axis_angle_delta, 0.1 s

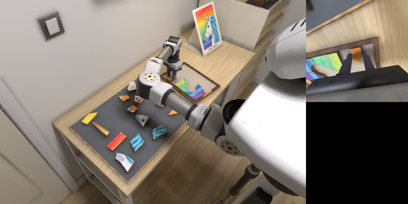R 737 -302 32, 0 0 -100, 99 -15 0, 32. Base. Camera 188 458 842, 45 -49 -74, -74 -67 0

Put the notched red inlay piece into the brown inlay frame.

position: -0.1 0.1 1.8; rotation: 0.00 0.00 -1.00 0.5
base: 0.0 0.0 0.0
